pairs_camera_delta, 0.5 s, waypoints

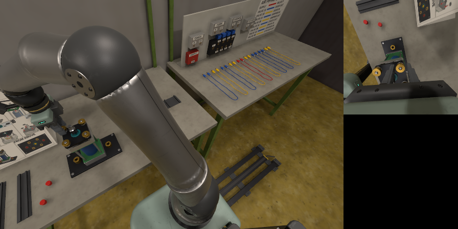R -413 50 563, -1 62 78, -42 -71 56, 32. Base. Camera 678, 0 -63 -78

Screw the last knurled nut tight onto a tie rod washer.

position x=+0 y=+1 z=+0 rotation rx=+0.1 ry=-32.3 rz=-40.4 grip=-32 | base forward=+0 left=+0 turn_left=+0.0
